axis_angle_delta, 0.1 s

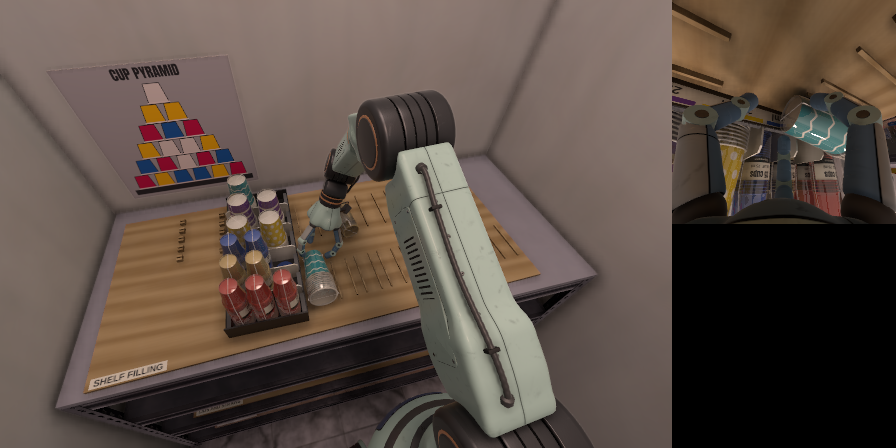R 525 18 53, -15 41 -90, -97 13 22, 66, tips 0 -41 147, 36 21 146, -36 20 146. Base. Camera 41 177 737, 59 -28 -75, -43 -90 0

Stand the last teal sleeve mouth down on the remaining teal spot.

position: -0.2 0.4 -1.1; rotation: -0.32 -0.86 -0.39 0.1; gripper: 6.7; thumb: 0.0 0.0 0.0; index: 0.0 0.0 0.0; middle: 0.0 0.1 0.0
base: 0.0 0.0 0.0
